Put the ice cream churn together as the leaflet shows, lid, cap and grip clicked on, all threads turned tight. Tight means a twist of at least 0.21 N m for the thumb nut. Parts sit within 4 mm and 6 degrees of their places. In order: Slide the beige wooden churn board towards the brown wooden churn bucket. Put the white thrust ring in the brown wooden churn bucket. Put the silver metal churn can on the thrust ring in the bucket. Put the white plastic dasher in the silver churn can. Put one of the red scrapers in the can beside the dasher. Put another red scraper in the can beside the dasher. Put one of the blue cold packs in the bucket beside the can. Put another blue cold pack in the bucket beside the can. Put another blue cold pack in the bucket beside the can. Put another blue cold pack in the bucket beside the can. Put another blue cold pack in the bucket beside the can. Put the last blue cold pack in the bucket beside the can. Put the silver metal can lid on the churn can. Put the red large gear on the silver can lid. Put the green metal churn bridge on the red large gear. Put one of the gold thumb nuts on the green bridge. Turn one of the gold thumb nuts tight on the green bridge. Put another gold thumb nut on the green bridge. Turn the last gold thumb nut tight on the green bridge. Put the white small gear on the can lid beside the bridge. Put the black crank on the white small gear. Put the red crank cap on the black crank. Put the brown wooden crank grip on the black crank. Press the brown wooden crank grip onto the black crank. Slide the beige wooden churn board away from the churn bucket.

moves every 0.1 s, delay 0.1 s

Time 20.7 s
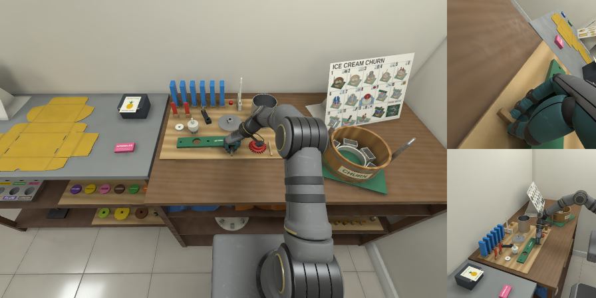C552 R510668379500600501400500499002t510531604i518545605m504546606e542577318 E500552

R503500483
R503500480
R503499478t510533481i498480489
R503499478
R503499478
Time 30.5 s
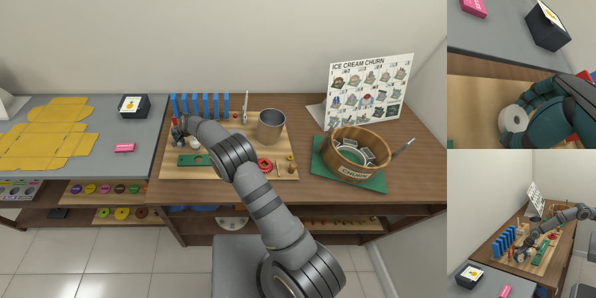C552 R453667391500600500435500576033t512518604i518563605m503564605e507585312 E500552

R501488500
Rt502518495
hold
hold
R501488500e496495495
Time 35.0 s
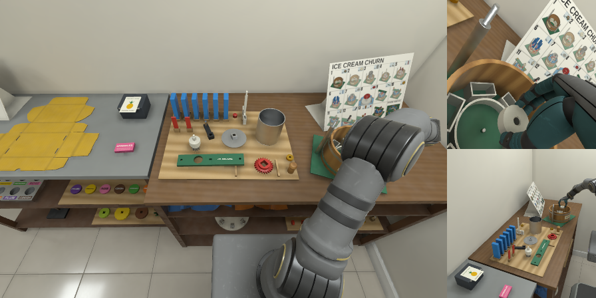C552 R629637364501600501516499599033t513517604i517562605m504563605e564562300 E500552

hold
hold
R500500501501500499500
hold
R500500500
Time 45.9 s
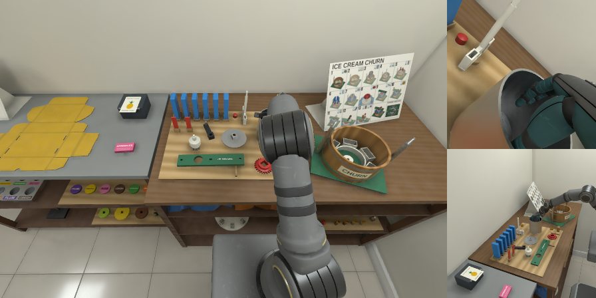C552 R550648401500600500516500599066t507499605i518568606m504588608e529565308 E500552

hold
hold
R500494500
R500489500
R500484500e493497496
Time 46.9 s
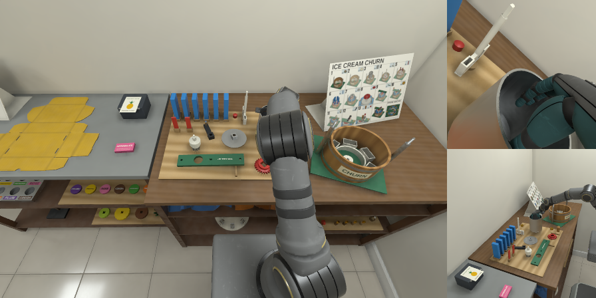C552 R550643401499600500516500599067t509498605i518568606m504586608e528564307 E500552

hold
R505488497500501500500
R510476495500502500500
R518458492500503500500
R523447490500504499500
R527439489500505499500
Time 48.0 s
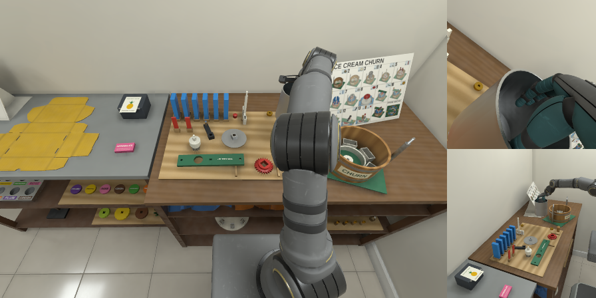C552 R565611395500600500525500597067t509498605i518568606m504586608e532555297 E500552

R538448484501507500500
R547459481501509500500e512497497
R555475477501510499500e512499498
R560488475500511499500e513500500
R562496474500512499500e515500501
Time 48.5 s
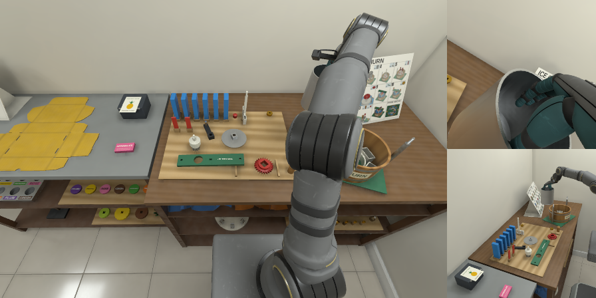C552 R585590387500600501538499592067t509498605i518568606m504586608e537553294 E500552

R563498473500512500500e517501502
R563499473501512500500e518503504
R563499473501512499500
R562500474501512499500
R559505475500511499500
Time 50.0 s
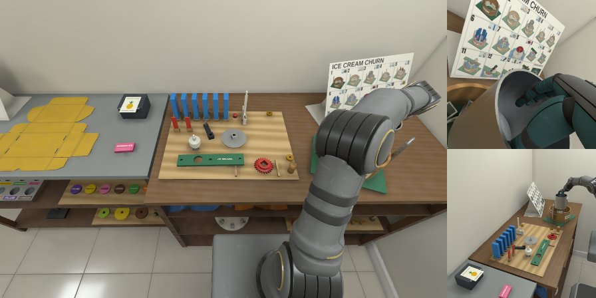C552 R629618368501600502563497578067t509498605i518568606m504586608e552558300 E500552

hold
R499501500
R499506500501500500500
R499514500501500501500
R500520500e501504505
R500524500
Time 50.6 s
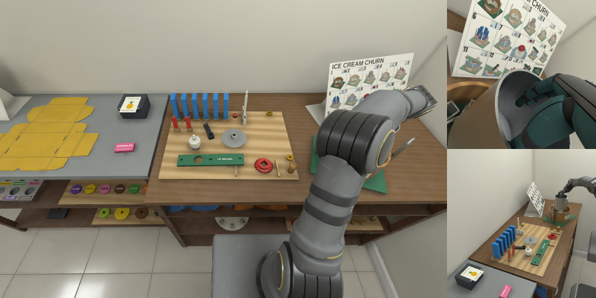C552 R629621368501600503563497577067t509498605i518568606m504586608e552558300 E500552

R499527500
R500527500
R500527500
R500522500
R500516500
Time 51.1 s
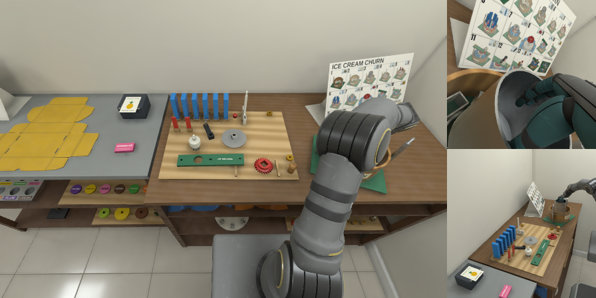C552 R629634368500600503563497577067t509498605i518568606m504586608e554560303 E500552

R500509499
hold
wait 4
R499499500
R499501500501500500500
R500504500
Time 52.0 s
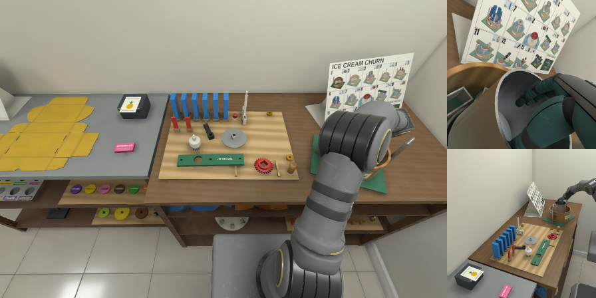C552 R629638368500600503563497577067t509498605i518568606m504586608e555561303 E500552

R500505500
R500505500
R499504500
R500504500
R500503500
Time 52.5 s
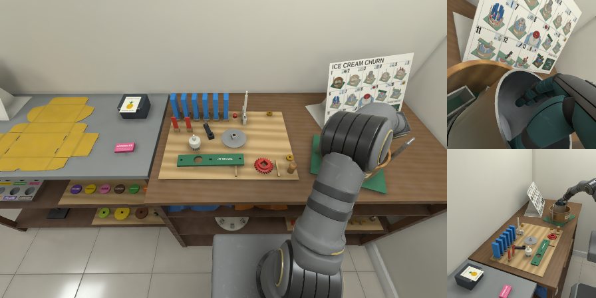C552 R629640368500600504563497577067t509498605i518568606m504586608e556562304 E500552

R500503500
R500503500
R500504500
R500505500
R500505499
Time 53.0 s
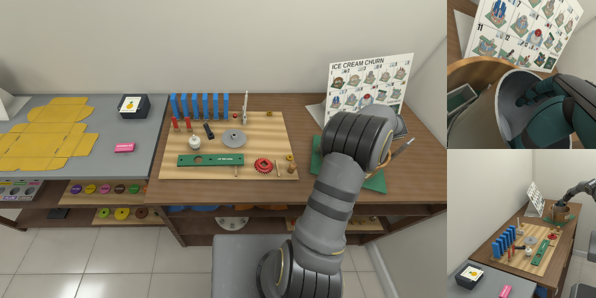C552 R629642368500600504563497577067t509498605i518568606m504586608e557562304 E500552

R500505499
R500503499
R500501500
hold
hold
Rt504501499m500498497
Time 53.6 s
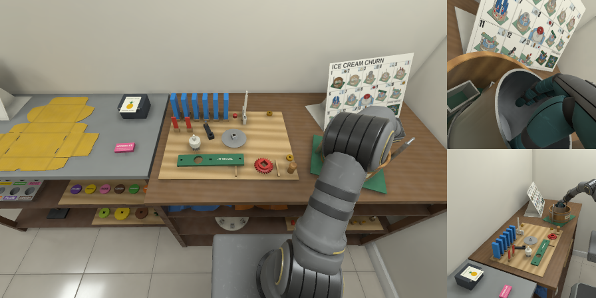C552 R629645368500600504563497577067t509497605i518568606m504586608e558563304 E500552

R500497500t504507499m500492497
R500485500t503508499
R500472500t501508499m500492499
R500462500t500504500m500489500
R500461500t500505500m500494500
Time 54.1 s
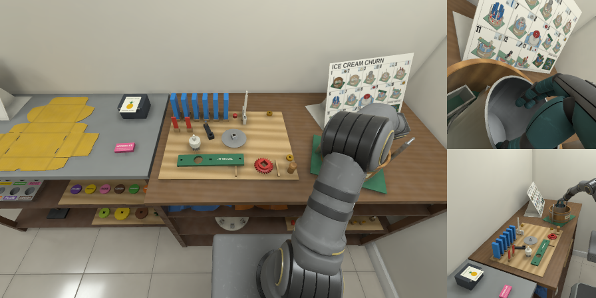C552 R629639368501600504563497577053t512507604i518568606m504576605e556562304 E500552

R500472500m500495500
Rt501506500i500496500
R500496500t501519497i500488498m500493498
Rt500503500i500499500m500498500
Rt500495500i500505500
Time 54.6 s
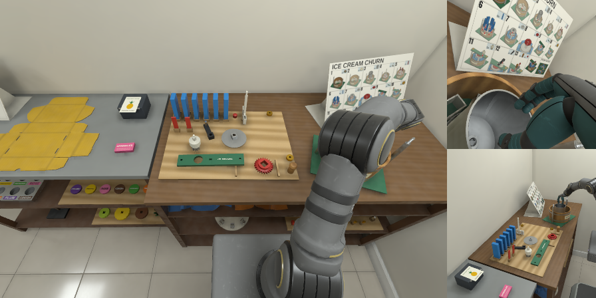C552 R629630368500600504563497577032t513519604i518561605m504567605e554559302 E500552

hold
hold
hold
Rt500497501i500503501m499496498
Rt500491501i498510501m500482490
Rt500485500i496516500m501471474
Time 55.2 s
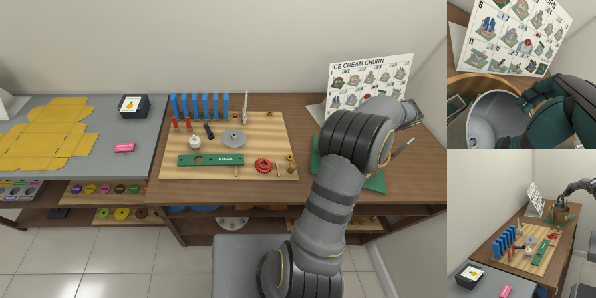C552 R629630368500600504563497577046t513510604i518569605m504567605e554559302 E500552

Rt500483499i496516498m501475467
Rt500487498i497511497m501487469
Rm501498484
Ri499502499m501498494
Rm500499497
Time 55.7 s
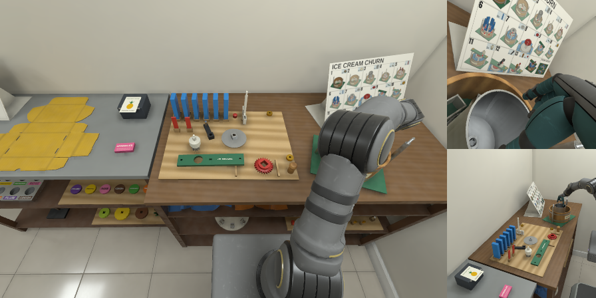C552 R629630368500600504563497577059t513491604i513587605m505537566e554559302 E500552

Rm500499497
hold
hold
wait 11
R495496503501497499500t500508501i500496501
R490491506501492498500t500513501i500491501
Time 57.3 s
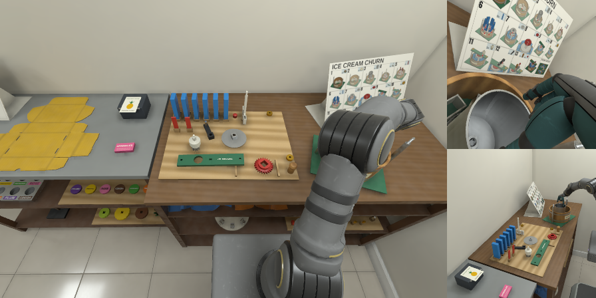C552 R629630368500600504563497577059t513490603i513587605m505536562e554559302 E500552

R481483510502486496500t500515501i500488501
R476479512502482495500t500513500i500493499
R472476513503480494500t500512500
R472475514503479494500t500513500i500495499
R471475515503478494500t500512500i500490500
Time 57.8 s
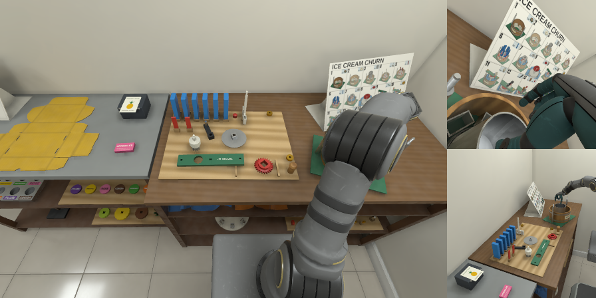C552 R620622373506599508544490589032t513510605i513573606m505536562e552555296 E500552

R472475515502478494500t500509500i500488500
R472476515502478494500t500502500i500489500e495495492
R472478514502478494500t500502500i500494500
R471482515503478494500t500503499i500496499
R471486515503478494500t501514496i502487496m500500498
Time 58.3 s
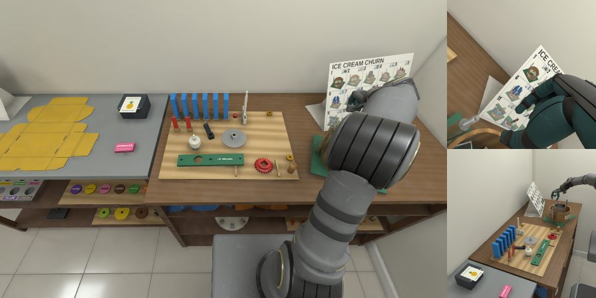C552 R609612379512598513514485598016t513519605i513560606m505536562e551552291 E500552

R472490515503479494500t500501499i500496499m500501500
R472493514502479494500t501507498i501491498m500500499
R472496514502479494500t499494502i498506502m500500501
R472498514502478494500
R472500515503478494500
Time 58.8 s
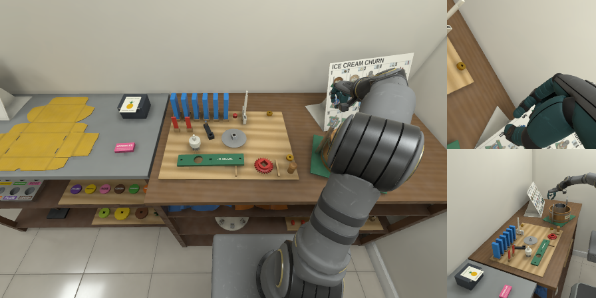C552 R596608386516596522478481596007t513525603i513553604m505536562e550551290 E500552

R472500515503478494500i500503500
R472500515503478495500i500501500
R473500515503478494500
R473501514502478494500
R472501514502479494500
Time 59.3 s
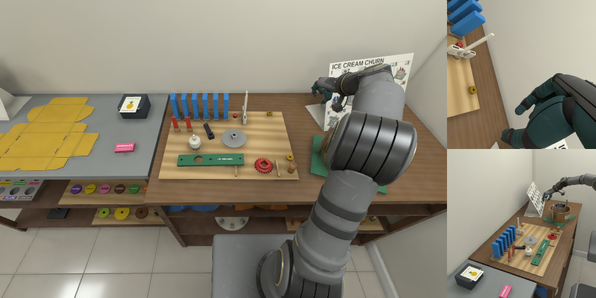C552 R583608393515594532446481582013t513521604i513558605m505536562e551553293 E500552

R472502514502479494500
R472503515503479494500
R473505515503478494500
R473506515503478494500
R473508515502478494500
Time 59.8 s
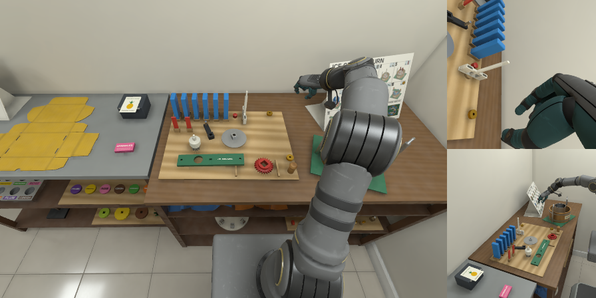C552 R571609399513591540421485559013t513521605i513558605m505536562e552556298 E500552

R473509515502479494500
R473510514503478494500
R473511514503478494500
R473511514503478494500
R473511515502479494500
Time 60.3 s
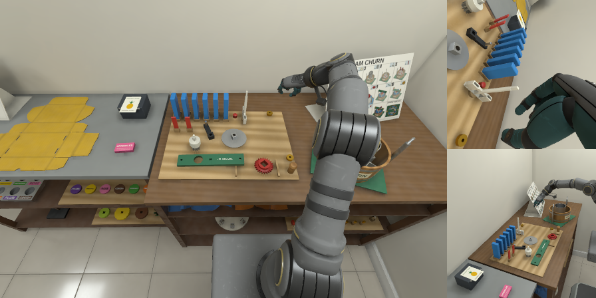C552 R559613406507588546405492530013t513521605i513558605m505536562e553563306 E500552

R473512515502479494500
R474513515503480495500
R482516510502485496500
R489517506
R496512502501497499500
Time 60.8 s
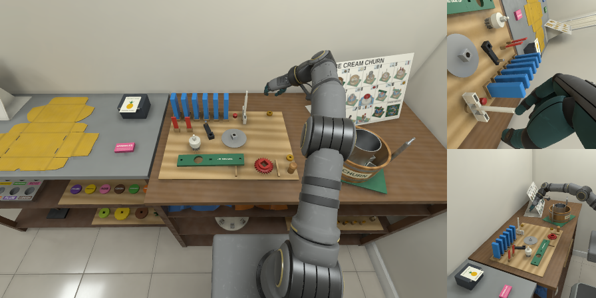C552 R548619411500587550400499502013t513521605i513558605m505536562e553573315 E500552

R499506500
hold
hold
hold
B501501500
B506507500
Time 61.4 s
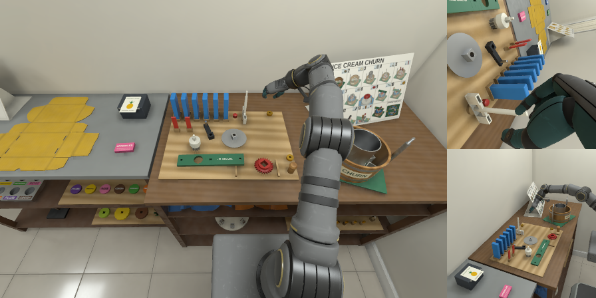C552 R547622412500586551400500500013t513521605i513558605m505536562e553575315 E500552

B516517500
B527529501
B534537501
B536539501
B532534500
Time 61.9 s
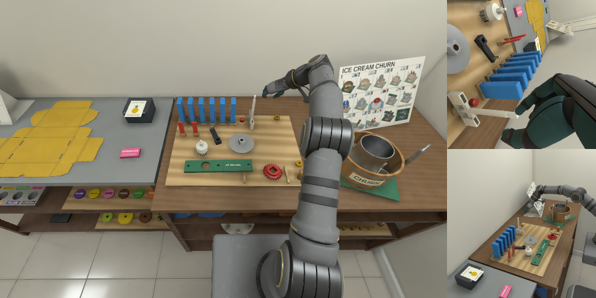C552 R547622412500586551400500500013t513521605i513558605m505536562e552575316 E500552

B524525500
B513513500
hold
hold
hold
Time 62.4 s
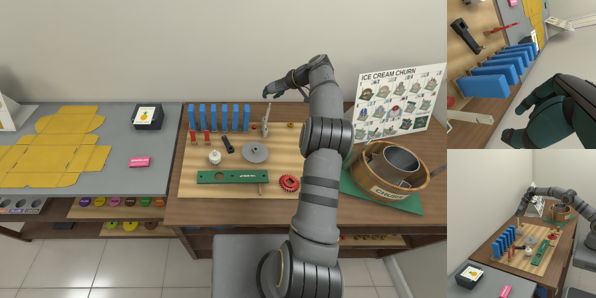C552 R548622411500586551400500500013t513521605i513558605m505536562e553574315 E500552

hold
hold
hold
R501507499
R502515499499500500500
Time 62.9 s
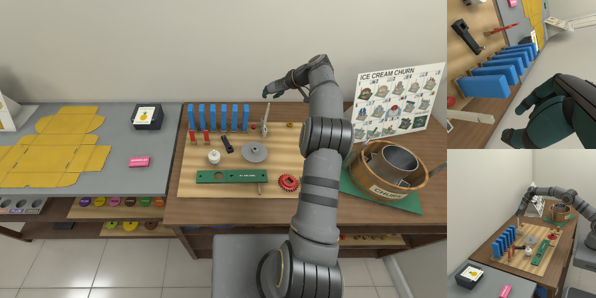C552 R548622412500586551400500500013t513521605i513558605m505536562e553575315 E500552

R502520500
R502520500
R501518500
R501516499
R500511499
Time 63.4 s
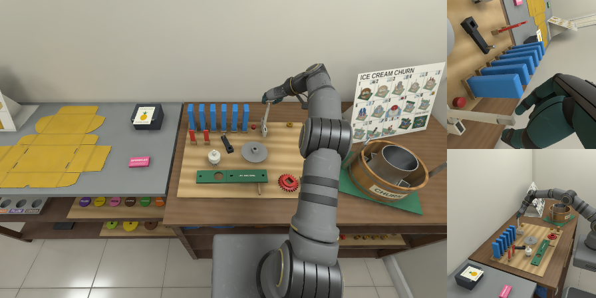C552 R548630412500587550400500500013t513521605i513558605m505536562e553576316 E500552

hold
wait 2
Rt500503500i500497500
Rt500505500i500495500
Rt500505500i500495500
Rt500505500i500495500
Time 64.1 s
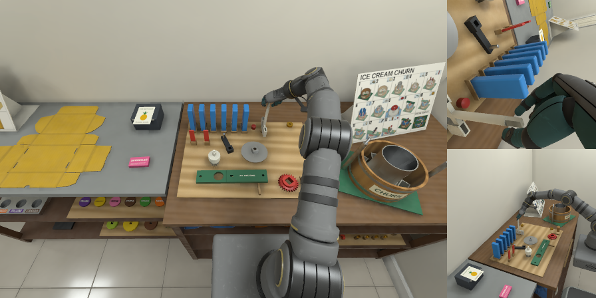C552 R548632411500587550400500500011t513522605i513556605m505536562e553576317 E500552

Rt500504500i500495500
Rt500504500i501495500
Rt500505500i501495500
Rt500505500i501495500
Rt500505500i501495500
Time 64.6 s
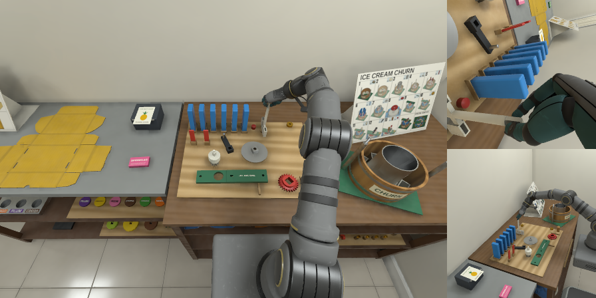C552 R548632411500587550400500500000t513530605i514548606m505536562e553576317 E500552

Rt500502499i500497499
Rt501506498i501493497m500500498
Rt501508497i501491496m500500497
R501498500i501492497
R501492500t501510497i501492497m500500497
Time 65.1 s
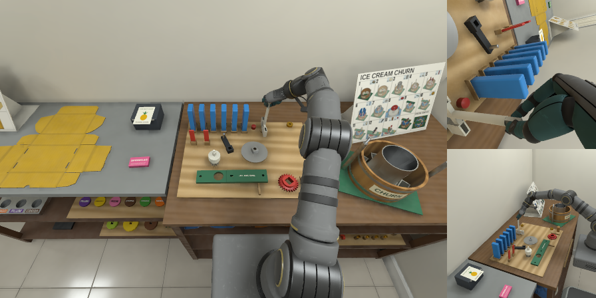C552 R548632411500587550400500500000t513531605i514546605m505537561e553576316 E500552

R501484500
R500478500m500500497
R500478500
R500484500
Rt501509497m500500498
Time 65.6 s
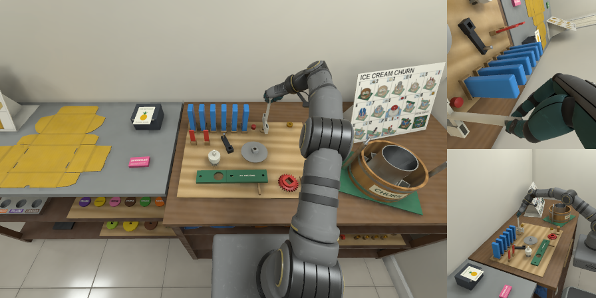C552 R548626411500587550400500500000t513532605i514546605m505537557e553575316 E500552

hold
hold
Rm500500498
R501498500500501500500
R508491499500504500500
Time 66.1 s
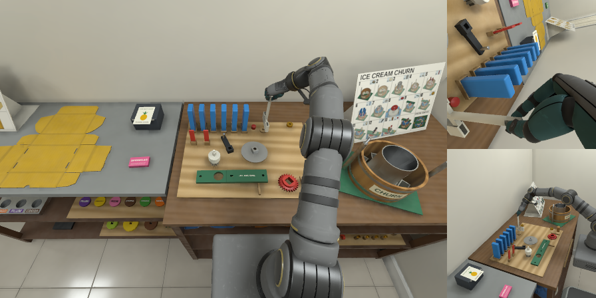C552 R548624411500587550400500500000t513532605i514546605m505537555e553575316 E500552

R516482498500508500500
R528469496500513500500m500501499
R537460494500518500500
R543454494500521500500
R545452494501522500500
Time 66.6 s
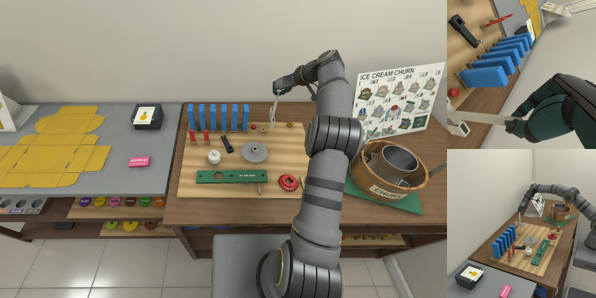C552 R556615410507587549401500514000t513532605i514546605m505538553e554571312 E500552

R545451494500522500500
R545452494500521500500
R546456491500522500500
R547462489501523499500
R547473483501523499500
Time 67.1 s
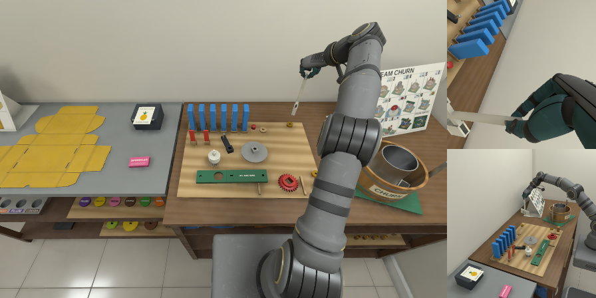C552 R576595408522587545411500545000t513532605i514546605m505538553e558566308 E500552

R547482479500523500500
R547492475500523500500
R547497473500523500500
R547499472500523499500e494485484
R547500472500523500500e495489487
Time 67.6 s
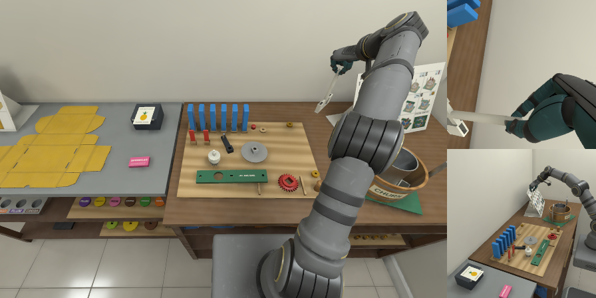C552 R597587398537586535432499573000t513532605i514546605m505538553e558560301 E500552

R547499472500523500500
R547500472500523500500
R547500472500523499500
R545501471500524499500
R543501469500524499500
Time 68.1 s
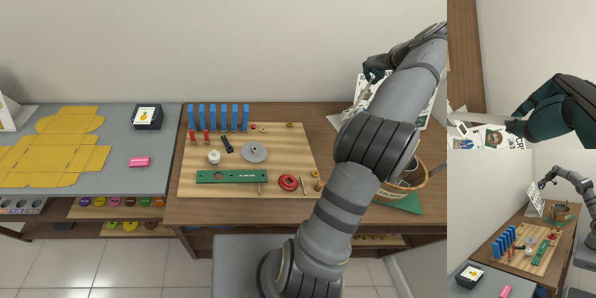C552 R618587386546586521461499592000t513532605i514546605m505538553e557556296 E500552

R539502466500524500500
R536504463500523500500
R533506460500523500500
R531506459500523500500
R530506458500523500500
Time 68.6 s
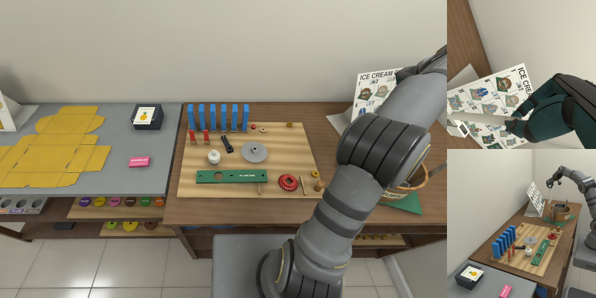C552 R636589370550586503495499600000t513532605i514546605m505538553e556553292 E500552

R530506459500523500500
R529507460500522500500
R524508467500519499500
R517508477499513499500
R509506488499507500500
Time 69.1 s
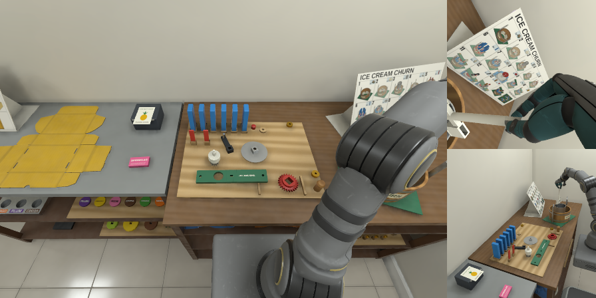C552 R647591353549587489526498597000t513532605i514546605m505538553e555552290 E500552

R504503495499503500500
hold
hold
hold
hold
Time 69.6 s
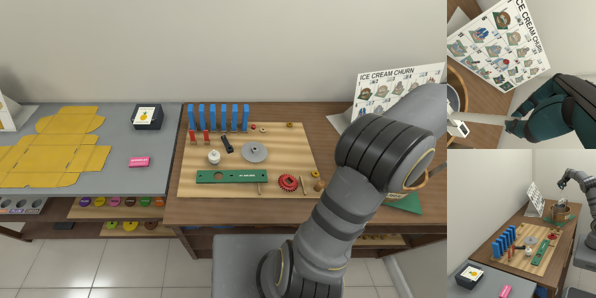C552 R651593348548586483534499594000t513532605i514546605m505538553e555552290 E500552

hold
R500500501
hold
hold
R500503502
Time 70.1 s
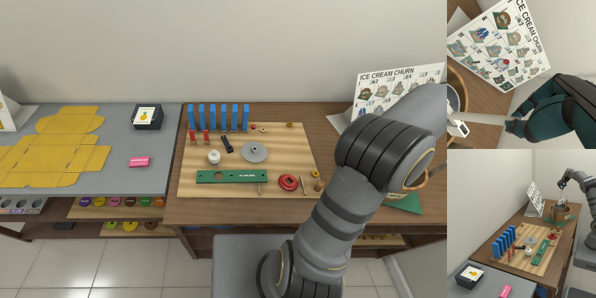C552 R651593348548586483534499594000t513532605i514546605m505538553e555552291 E500552

R500507503e499503506
R501515504
R501521504
R501525502
R500528501
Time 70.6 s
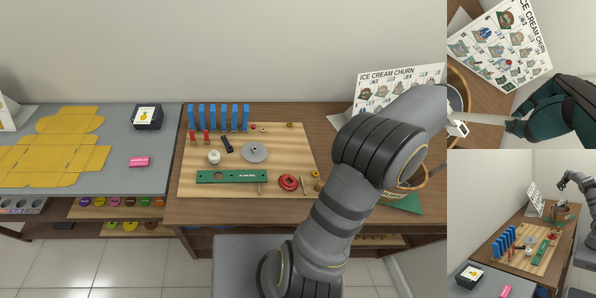C552 R651597349548586483534499594000t513532605i514546605m505538553e554553292 E500552

R500529501
R500529500
R500529500
R500529500
R500529501
